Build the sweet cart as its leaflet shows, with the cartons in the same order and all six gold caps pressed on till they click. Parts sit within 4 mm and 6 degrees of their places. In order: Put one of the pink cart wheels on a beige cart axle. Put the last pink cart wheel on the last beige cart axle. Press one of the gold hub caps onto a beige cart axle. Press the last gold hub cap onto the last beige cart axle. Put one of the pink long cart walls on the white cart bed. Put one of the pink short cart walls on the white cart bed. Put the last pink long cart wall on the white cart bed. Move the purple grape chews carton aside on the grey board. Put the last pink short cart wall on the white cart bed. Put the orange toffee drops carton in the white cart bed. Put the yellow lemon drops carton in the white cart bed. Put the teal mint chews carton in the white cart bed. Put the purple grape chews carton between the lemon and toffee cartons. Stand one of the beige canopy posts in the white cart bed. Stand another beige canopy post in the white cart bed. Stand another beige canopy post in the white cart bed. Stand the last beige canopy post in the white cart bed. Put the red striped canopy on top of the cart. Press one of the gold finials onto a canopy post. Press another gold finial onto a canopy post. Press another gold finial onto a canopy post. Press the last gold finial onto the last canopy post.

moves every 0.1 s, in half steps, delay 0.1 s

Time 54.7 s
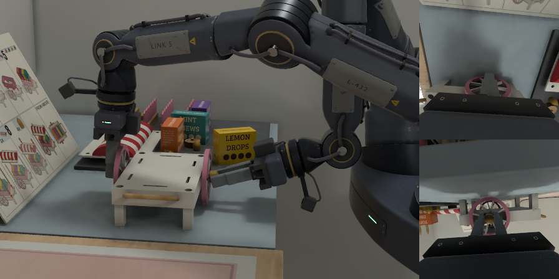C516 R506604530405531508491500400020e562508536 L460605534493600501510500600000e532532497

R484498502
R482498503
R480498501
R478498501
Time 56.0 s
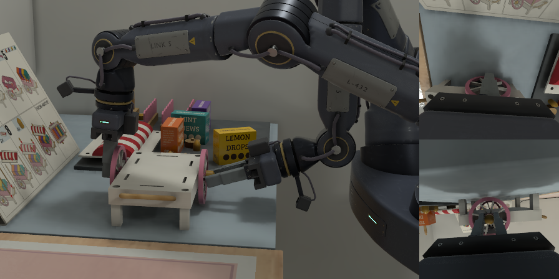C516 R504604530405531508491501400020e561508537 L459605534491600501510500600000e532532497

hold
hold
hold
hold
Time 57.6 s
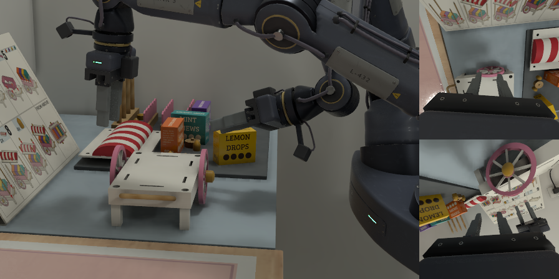C516 R508585549411534529460468414034e568492559 L459579533492600502527501596035e535527499

R482482569474528504500 L523472464498536498540
R480484570474528502500 L524478460498538498538
R480486570474528502500 L526484458498538498500
R480488568474526504500 L526492458498536498500
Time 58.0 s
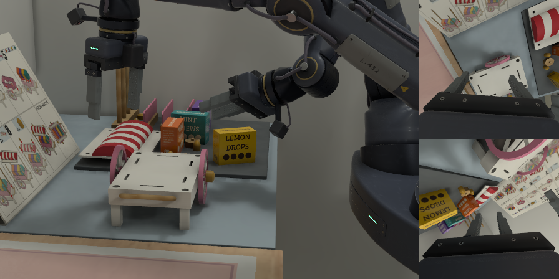C516 R503580566418541541442450435034e568488573 L464573524494600502556502583100e539519491

R478488568474526504500 L526494456500536498500
R478490568474528502500 L528498455500536498500
R478492566474528502500 L528500455498536498500
R478492566474526502500 L528502455498536498500
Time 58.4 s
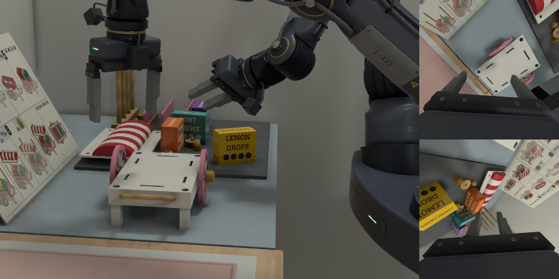C516 R498579581427548548433438459034e570486584 L470572515495600503576502565102e543513481

R476492568472526504500 L526504456498536498500
R478494566474528504500 L526510456498536498500
R478494566474528502500 L526514456498536498500
R477494564474526502500 L524518460498536498500e512498460
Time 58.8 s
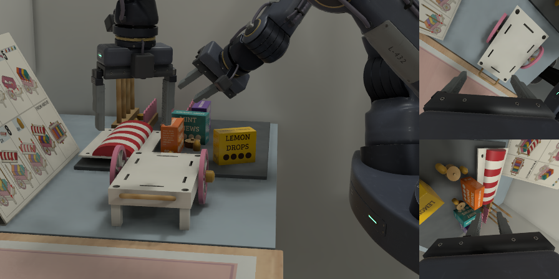C516 R492577595436557552428431487034e573486593 L475574505497600502591502541102e547509472

R478494568474528502500 L525522462498538498500
R477496564474528504500 L521530466500538498500
R477498564474526504500 L516534471498536498500
R476498566474526502500 L513540480498534498500
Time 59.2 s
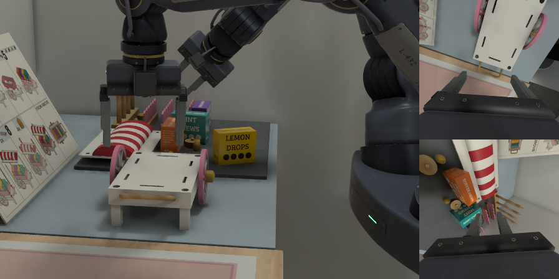C516 R486577610446566552430430516034e574486599 L479580497499600501599501513102e550508464

R475496564474526502500 L508538489500530498500
R475498564472528504500 L505530493500524498500
R477498562474528504500 L504518497498514500500
R477500564474528502500
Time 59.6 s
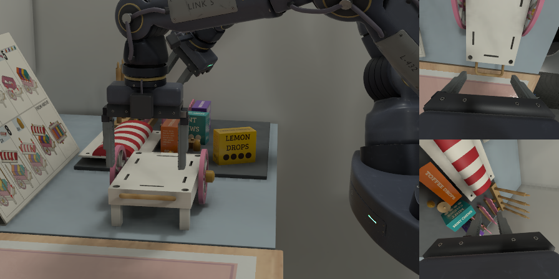C516 R481577624455575548438435544034e572488603 L480587495500600500600500493102e549511460

R477500562474526502500 L502500500500502500500
R475502562472526504500 L502498500
R475502562474526504500
R475504562474526502500
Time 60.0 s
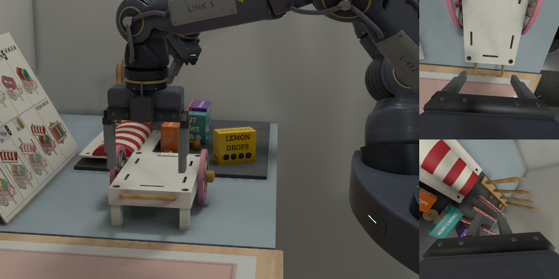C516 R475577638463584540450445567034e567491608 L481588495500600500600500491102e549511460

R475506560474526502500
R475508562474528504500
R475510560474528504500
R475514560474528504500
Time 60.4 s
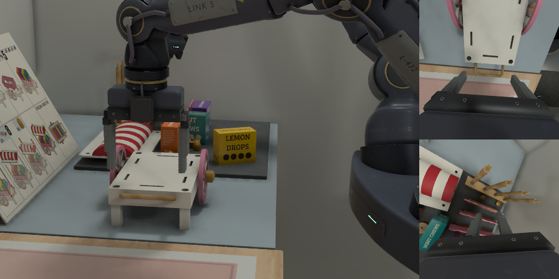C516 R470579650468589532464458583034e560497614 L481588495500600500600500491102e549511460

R474516558474528504500
R476522556474526502500
R478526554474526504500
R479536550474528504500
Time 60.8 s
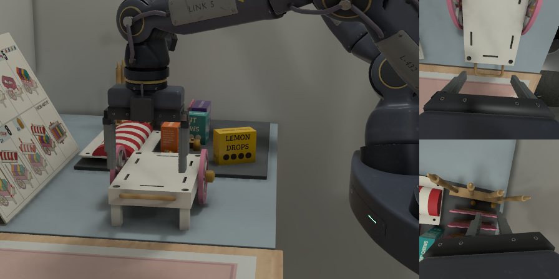C516 R463584664472594518486478597034e551508622 L481588495500600500600500491102e549511460

R482544541474526504500
R488550528476524504500
R492552515478522503500
R497546505488514502500
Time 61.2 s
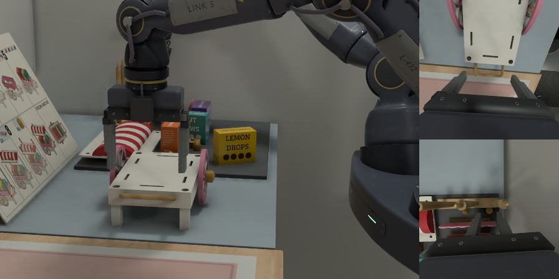C516 R459594673472596505506497600034e544523630 L481588495500600500600500491102e549511460

R502536502
R504518497
hold
hold
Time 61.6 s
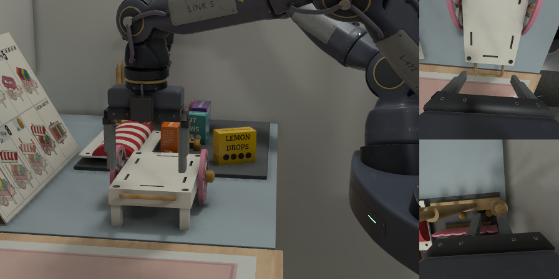C516 R459601673472596503510500599034e542528633 L481588495500600500600500491102e549511460

hold
hold
R502496498
hold
R502496498
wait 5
R504512497 L502510498
R506532497 L502524498
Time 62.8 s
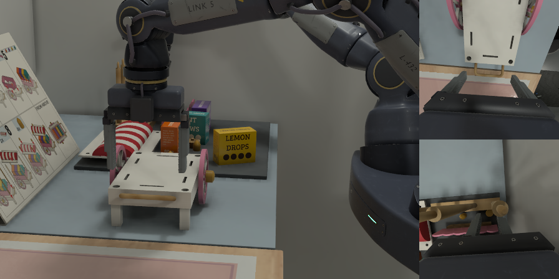C516 R459601673472596503510500600034e542528632 L481588495500600500600500491102e549511460

R506550497 L502544498500498500500
R504552499500500500465 L502556498
R502534498 L502554500
R502510498 L502542500
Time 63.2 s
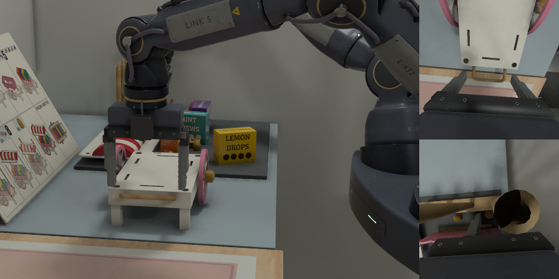C516 R460609673472596503510500600034e541531634 L481595495500600500600500492102e547513460

L504522497
L504506497
hold
L502498500500500502460
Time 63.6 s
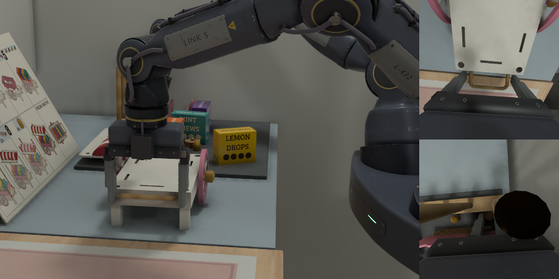C516 R460612673472596503510500600021e541532634 L481603495500600500600500492102e545515460

L502498498500500502460
L502498498500500500460
L502498498500500500460
L502498500500500500490
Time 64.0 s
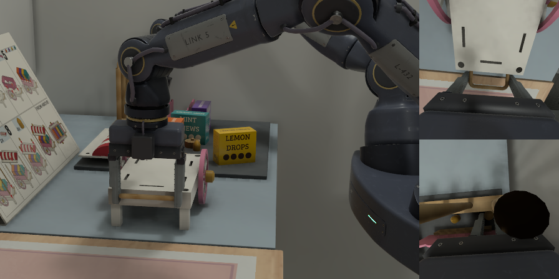C516 R460612673472596503510500600021e541532634 L481603495499600500600501492088e545515460

L502498500500500500490
L502498500500500500490
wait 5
R502472498 L512498496500492500500
R502446498 L520498497500484500500
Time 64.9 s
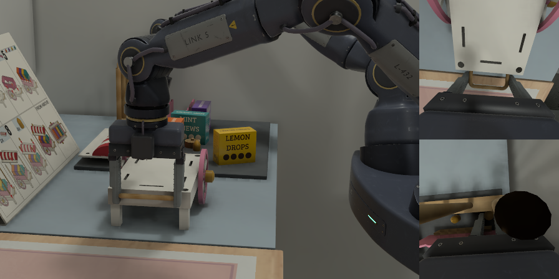C516 R459612673472596503510500600021e541532634 L481603495500600500600500492087e545515460

R502426498 L528498496500476500500
R502422498 L532498497502470500500
R504430499504494499500 L538498498500464500500
R506448497510490499500 L541498502500462500500
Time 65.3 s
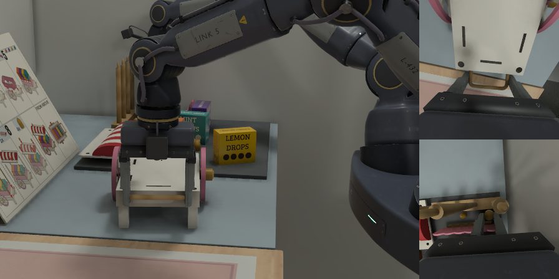C516 R459600673472596503510500600021e543527632 L485603495499600500600501505087e549511459

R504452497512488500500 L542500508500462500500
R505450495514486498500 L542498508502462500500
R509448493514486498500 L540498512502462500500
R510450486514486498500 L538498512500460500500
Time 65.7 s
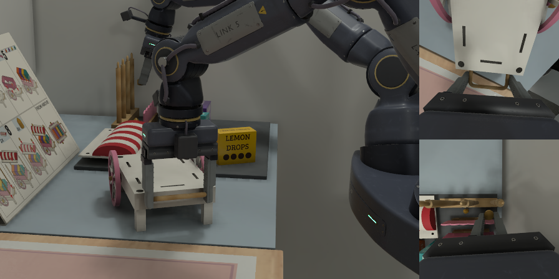C516 R460587673472596508501492600021e545521629 L494603496499600500593501536087e554506460

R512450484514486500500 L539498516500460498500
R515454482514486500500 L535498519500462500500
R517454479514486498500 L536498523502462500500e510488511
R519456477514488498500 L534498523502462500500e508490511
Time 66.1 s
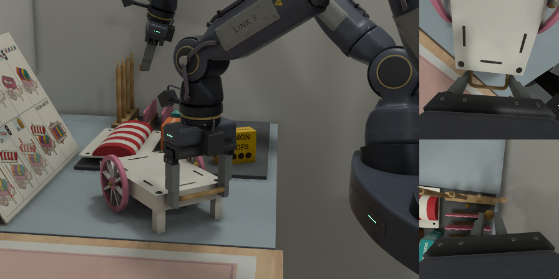C516 R462577670472595515490481598022e549513625 L502603500499600499579501561087e558501463

R520460471514488498500 L530498526500460500500e507490517
R522462468514486498500 L528498528500460500500e505490521
R524466468514486498500 L525498529502462500500
R525470466514486498500 L523498531502462500500
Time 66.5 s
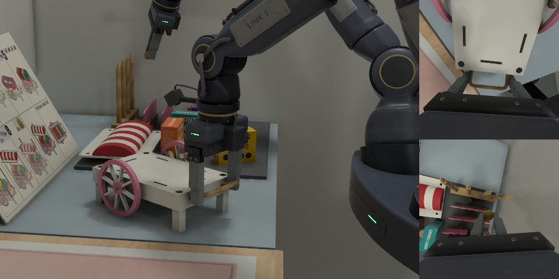C516 R466568664471593522480471594021e555504621 L509603506500600499558501581087e560499466

R525474464512486498500 L521498533500462500500
R525474462514486500500 L519498535500462500500
R527478462514488500500 L513498534502462500500
R526480460514486498500 L511498535502462500500
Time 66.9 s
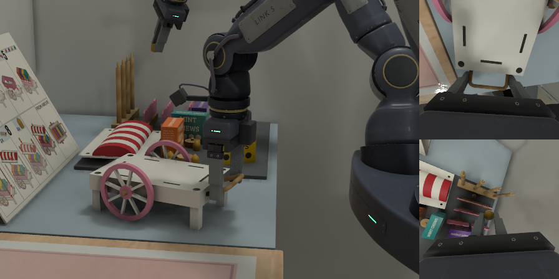C516 R471563657469591529470462588021e563496616 L513603513500600499533501595087e561497472

R527482462514486498500 L507498535500462500500
R526484460514488498500 L506498538500462500500
R528486459512488498500 L504498538500462500500
R528488457512486498500 L501498536500462502500
